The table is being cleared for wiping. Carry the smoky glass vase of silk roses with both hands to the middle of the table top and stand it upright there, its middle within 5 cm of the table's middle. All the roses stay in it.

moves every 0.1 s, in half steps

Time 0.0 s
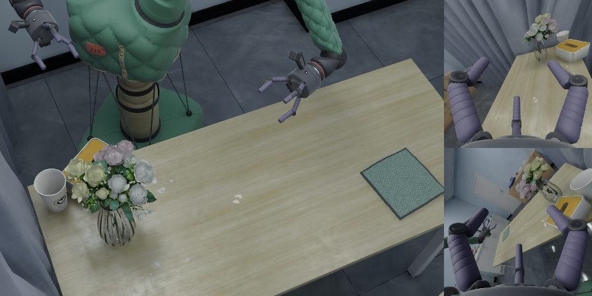C557 R407832545555508417422540452102e359749629 L555835511428507431431494572102e551765585

R498498504500500500460 L498496504
R502498501502498501460 L496496500
R506498497505496503460 L493496496
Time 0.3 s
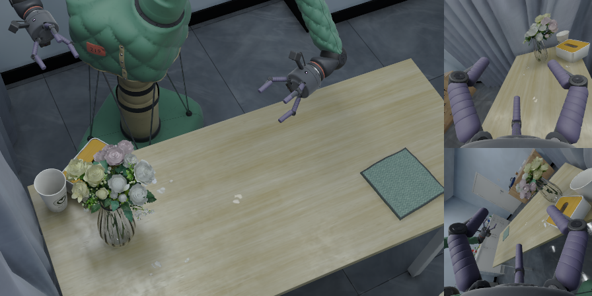C557 R407833545556508417422540452102e359748629 L555835511428507431431494572102e551765585

R521502486512492507500 L483498489500502500500
R536504476520486513500 L475498480500504500500
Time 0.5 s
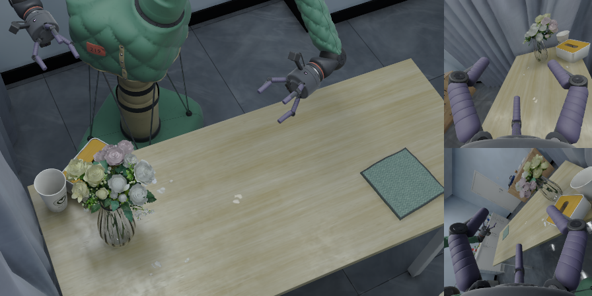C557 R408833544557510418423540451098e360748629 L555835510428507431431494572102e550765584

R549508467528484520460 L462500469500508500500
R555510461533482522460 L451502456503510499500
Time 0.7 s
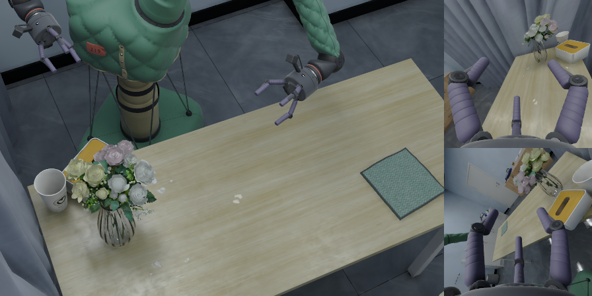C557 R412834541560518422423541451064e362746628 L552835508427507432432494573102e550765583

R558510459536486526460 L442504447503514499500
R559510457537490529476 L437504444503514499500
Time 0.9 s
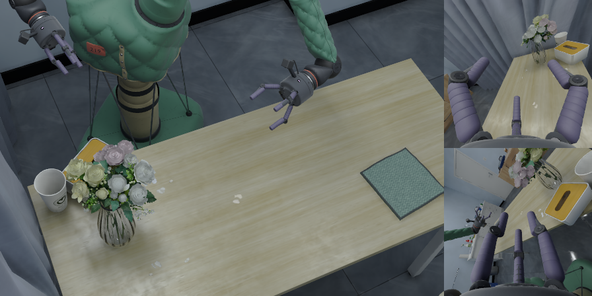C557 R416835538562530427423540451033e364743627 L548836504424508435434494575102e549765580

R559510457536496530500 L435504443503516499500
R560508455535502532500 L437502444503518499500
